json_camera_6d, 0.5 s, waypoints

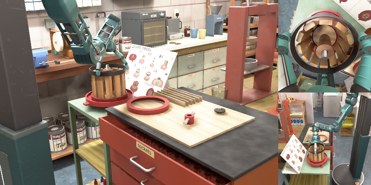R -155 -114 1543, 3 95 32, 62 23 -75, 148, tips 0 -95 145, 82 48 145, -82 47 145. Base. Camera 481, -4 -95 -32
{"arm": {"position": [-0.155, -0.114, 1.543], "rotation": [0.784, -0.222, 0.580, 0.620, 0.228, -0.751], "gripper": 0.148, "thumb": [0.000, -0.095, 0.145], "index": [0.082, 0.048, 0.145], "middle": [-0.082, 0.047, 0.145]}, "base": [0.000, 0.000, 0.000]}

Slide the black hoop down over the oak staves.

{"arm": {"position": [-0.154, -0.103, 1.546], "rotation": [0.784, -0.222, 0.580, 0.620, 0.229, -0.751], "gripper": 0.148, "thumb": [0.000, -0.072, 0.153], "index": [0.047, 0.030, 0.155], "middle": [-0.048, 0.030, 0.155]}, "base": [0.000, 0.000, 0.000]}
